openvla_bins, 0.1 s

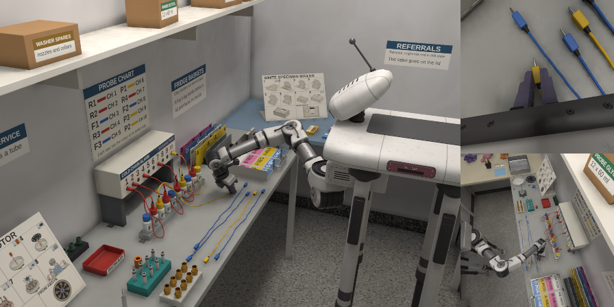R 11 173 2134, 37 64 67, 67 32 -67, 11. Base. Camera 1934, 0 -90 -43

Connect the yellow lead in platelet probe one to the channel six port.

128 125 126 128 128 128 0 128 128 128
